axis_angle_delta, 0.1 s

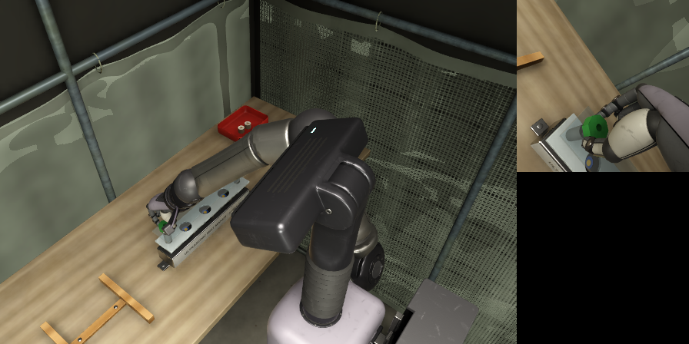R 492 -37 132, -1 0 -100, 99 11 -1, 14, tips 11 21 104, 13 57 106, 5 38 53, -9 36 47. Base. Camera -101 347 977, 44 -55 -71, -79 -62 -1

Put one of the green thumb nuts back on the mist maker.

position: 0.0 -0.1 0.0; rotation: -0.01 -0.02 -1.00 35.0; gripper: 0.1; thumb: 0.8 1.8 -0.5; index: 0.2 -1.8 -0.6; middle: 0.0 0.0 0.0; ring: 0.0 0.0 0.0
base: 0.0 0.0 0.0
